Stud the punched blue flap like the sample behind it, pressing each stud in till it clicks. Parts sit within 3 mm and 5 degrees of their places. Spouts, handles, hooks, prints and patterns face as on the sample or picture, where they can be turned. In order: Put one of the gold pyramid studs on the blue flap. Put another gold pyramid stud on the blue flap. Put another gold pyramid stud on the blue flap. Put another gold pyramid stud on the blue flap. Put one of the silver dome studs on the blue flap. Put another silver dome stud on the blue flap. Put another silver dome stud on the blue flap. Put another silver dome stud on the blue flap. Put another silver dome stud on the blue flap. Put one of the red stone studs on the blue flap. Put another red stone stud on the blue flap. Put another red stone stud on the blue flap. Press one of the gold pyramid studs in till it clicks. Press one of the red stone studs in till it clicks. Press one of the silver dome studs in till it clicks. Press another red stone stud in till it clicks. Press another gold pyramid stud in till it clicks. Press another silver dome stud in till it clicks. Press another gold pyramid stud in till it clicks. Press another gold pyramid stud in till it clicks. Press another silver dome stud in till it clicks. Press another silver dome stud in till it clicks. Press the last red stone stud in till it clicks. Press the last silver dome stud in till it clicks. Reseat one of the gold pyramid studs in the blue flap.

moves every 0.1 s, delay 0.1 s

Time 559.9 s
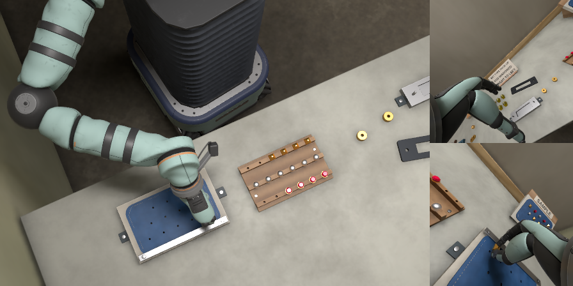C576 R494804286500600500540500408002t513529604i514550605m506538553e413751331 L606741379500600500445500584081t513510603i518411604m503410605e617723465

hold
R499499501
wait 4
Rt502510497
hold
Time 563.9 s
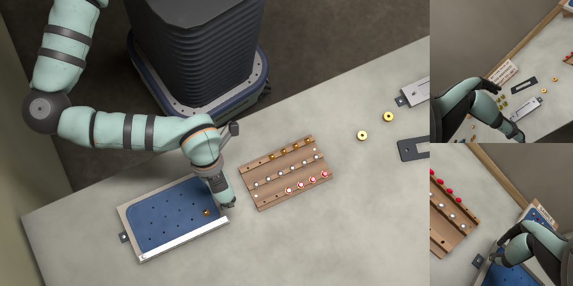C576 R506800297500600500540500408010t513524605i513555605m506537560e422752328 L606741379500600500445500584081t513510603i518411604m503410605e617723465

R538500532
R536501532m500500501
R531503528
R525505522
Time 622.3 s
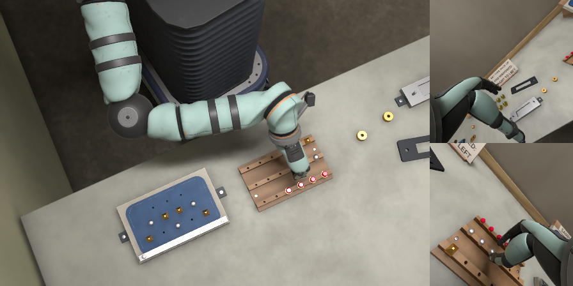C576 R543804312500600500540500408011t513523605i512556606m505537562e458760329 L606741379500600500445500584081t513510603i518411604m503410605e617723465

hold
hold
hold
R498498500
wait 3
R498503500
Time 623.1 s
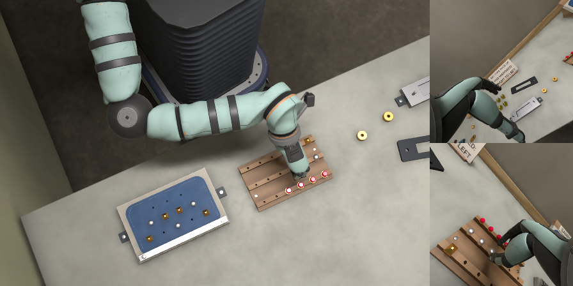C576 R542804312500600500540500408011t513523605i512556606m505537562e458760329 L606741379500600500445500584081t513510603i518411604m503410605e617723465

R498507501
R499507501
R499506500t500504500i501494500
R499504500t500506500i501492500
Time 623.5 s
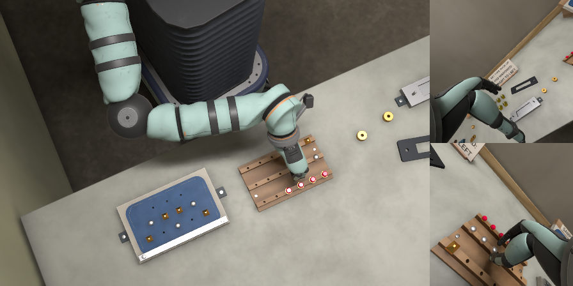C576 R542806312500600500540500408011t513523605i512556606m505537562e457762329 L606741379500600500445500584081t513510603i518411604m503410605e617723465

R499501501t500506499i501492499
Rt500506499i501492499
Rt500504499i501495499
Rt500507498i501491497m500500499
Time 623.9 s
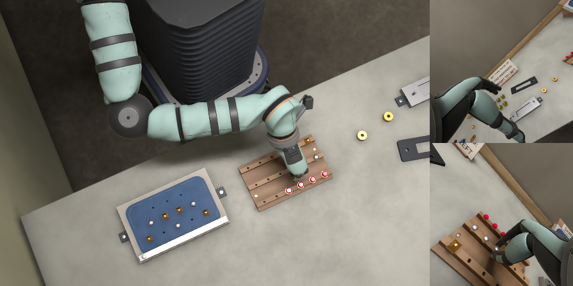C576 R542808312500600500540500408003t513527605i513550606m505537562e458763330 L606741379500600500445500584081t513510603i518411604m503410605e617723465

Rt501512496i502488495m500500497
R499493501
R497487500m500500497
R488483498m500500497
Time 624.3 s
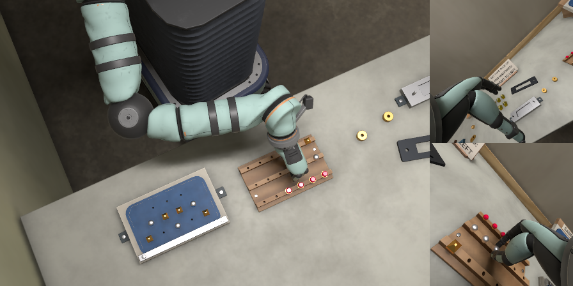C576 R542807312500600500540500408002t513528605i513549606m505537560e458762330 L606742379500600500445500584081t513510603i518411604m503410605e617723465

R477482495
R464485491
R454490488m500500497e457489495
R450495487
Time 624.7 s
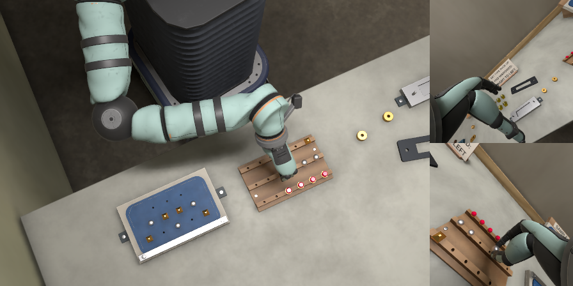C576 R533800310500600500540500408002t513528604i513549606m505537557e448759327 L606742379500600500445500584081t513510603i518411604m503410605e617723465

R449497487
R450498487m500500498
R450498487
R450498487
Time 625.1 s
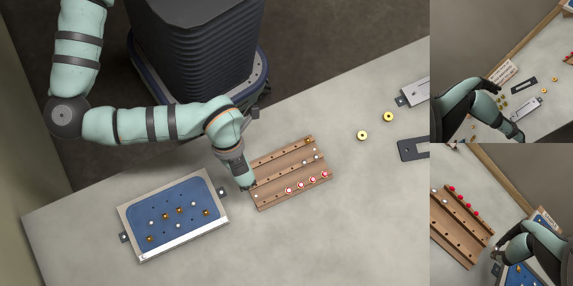C576 R511799303500600500540500408002t513528604i514549606m505537554e426754328 L606741379500600500445500584081t513510603i518411604m503410605e617723465

R450499487
R450499487
R450499487
R451500487
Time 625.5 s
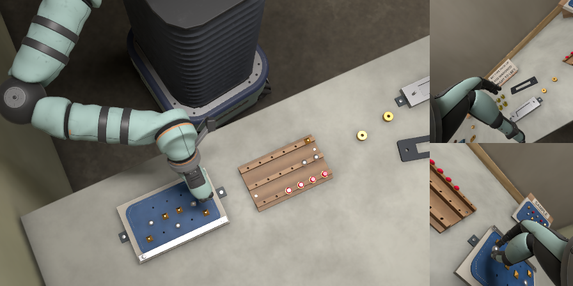C576 R490799297500600500540500408002t513528604i514549606m505537553e407746334 L606741379500600500445500584081t513510603i518411604m503410605e617723465

R453502488
R459505490
R468506492
R481507496
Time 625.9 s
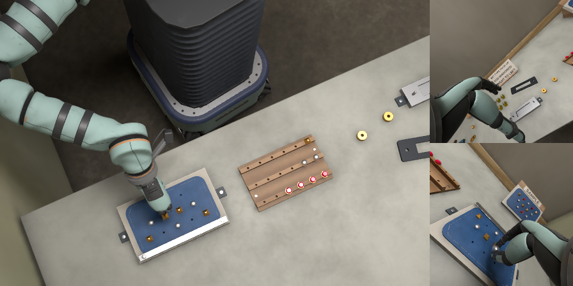C576 R469801291500600500540500408002t513528604i514549606m505537553e394737342 L606741379500600500445500584081t513510603i518411604m503410605e617723465

R492507499
R498504500
R500501500
hold
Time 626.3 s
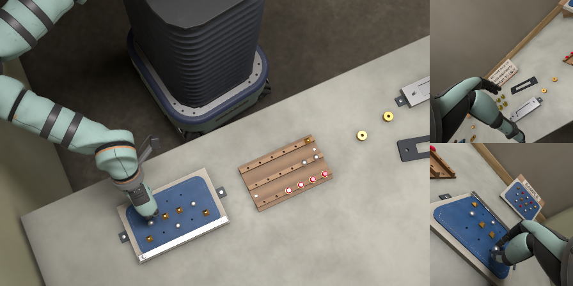C576 R464804290500600500540500408002t513528604i514549606m505537553e392736343 L606741379500600500445500584081t513510603i518411604m503410605e617723465

hold
hold
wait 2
R501499502t502511496m500501499
hold
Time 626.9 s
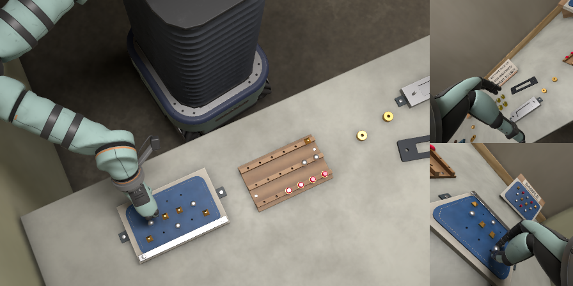C576 R464804290500600500540500408002t513528604i514549606m505537553e392736343 L606741379500600500445500584081t513510603i518411604m503410605e617723465

hold
R500498501
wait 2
R500499501
R500501500
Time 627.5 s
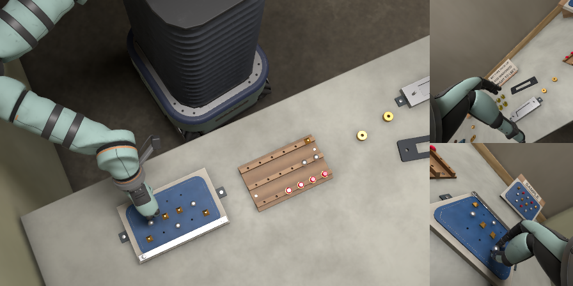C576 R465804290500600500540500408003t513528604i514549605m505538553e392736343 L606741379500600500445500584081t513510603i518411604m503410605e617723465

R500503500
R500503501
R499502501
R499501501
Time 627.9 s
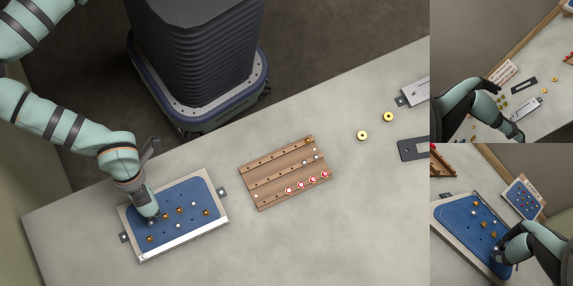C576 R465806290500600500540500408003t513528604i514549605m505538553e392737343 L606741379500600500445500584081t513510603i518411604m503410605e617723465

hold
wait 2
Rt501506498i501494498
Rt499500500i500499500
Rt500499500i500501500
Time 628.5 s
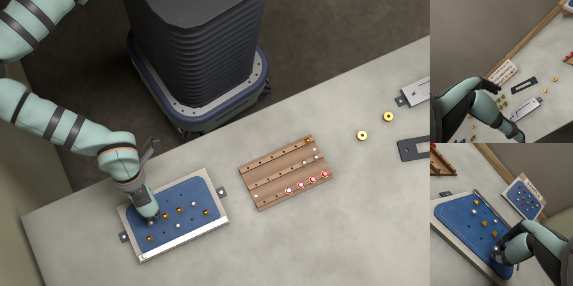C576 R465807290500600500540500408003t513528604i514549606m505538553e392738343 L606741379500600500445500584081t513510603i518411604m503410605e617723465

Rt500499500i500502500
Rt501498500i500502500
Rt500497500i499503500
Rt500497500i499503500
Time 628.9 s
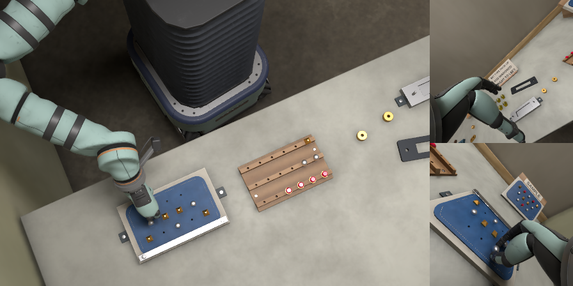C576 R465807290500600500540500408007t514525604i513551606m505538552e392738343 L606741379500600500445500584081t513510603i518411604m503410605e617723465

Rt500499500i500504500m500499504
Rm500499503
Rm500499506
Rt499500500m500500504
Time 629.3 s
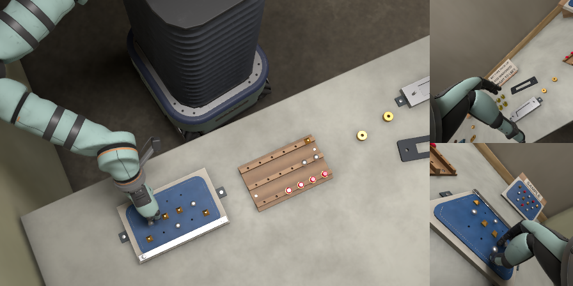C576 R465807290500600500540500408010t513524604i513555606m506537555e392738343 L606741379500600500445500584081t513510603i518411604m503410605e617723465

R500498501m500500503
R500497501m500500502
R500496501m500500502
R500493501
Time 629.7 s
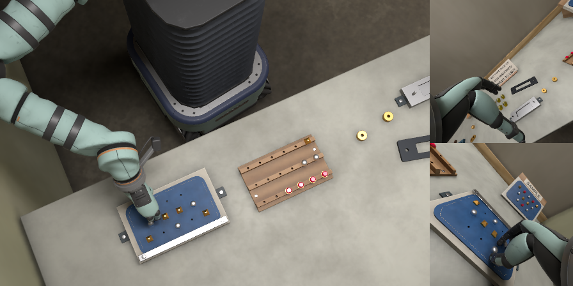C576 R465806290500600500540500408010t513523604i513556606m506537560e392738343 L606741379500600500445500584081t513510603i518411604m503410605e617723465

R502488502m500500502
R509486504
R521486507
R533489510e519513485
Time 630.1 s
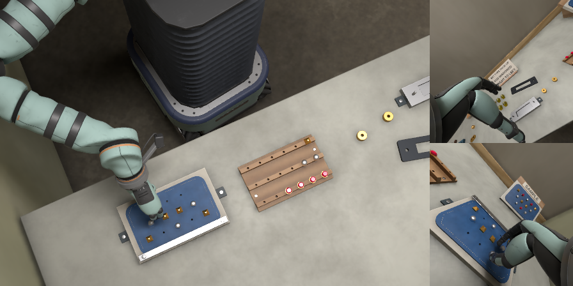C576 R468802291500600500540500408010t513523604i513556606m506536562e393736343 L605741379500600500445500584081t513510603i518411604m503410605e617723465

R544492514m500500501e526519481
R549495515e533524479
R551497516
R551497516
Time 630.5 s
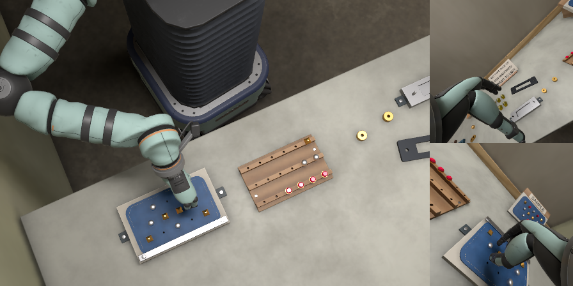C576 R487800296499600500540500408010t513523604i513556606m506536562e403744335 L606742379500600500445500584081t513510603i518411604m503410605e617723465

R551497516
R550499516
R550499516
R550498516
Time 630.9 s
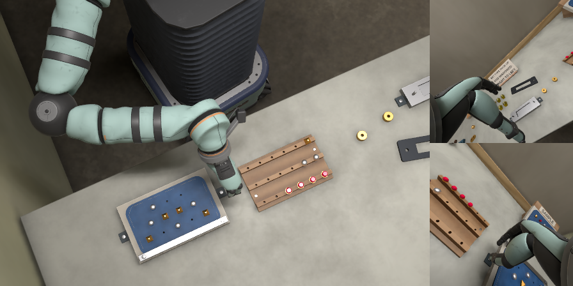C576 R510799303499600500540500408010t513523604i513556606m506536563e423753328 L606741379500600500445500584081t513510603i518411604m503410605e617723465

R551499516
R551499516
R550500515
R545502514
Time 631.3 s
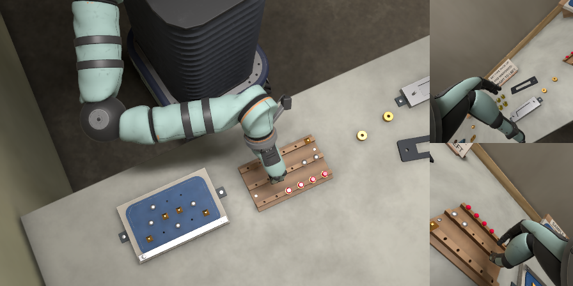C576 R533800310499600500540501408010t513523604i513556606m506536563e445758327 L606741379500600500445500584081t513510603i518411604m503410605e617723465

R537504513
R527505509
R516506505
R507505503
